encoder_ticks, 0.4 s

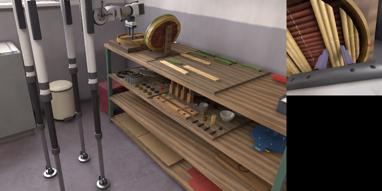R joints -7 91 -97 63 -85 84 -109, 746 406 903, 0 0 -100, 2 100 0, 38. Torso joints 675. Base. Camera -412 -1375 1365, 53 72 -44, 81 -58 2
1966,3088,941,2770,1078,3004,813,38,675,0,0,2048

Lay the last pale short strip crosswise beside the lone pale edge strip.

1931,3078,938,2724,1075,3000,802,29,675,0,0,2048
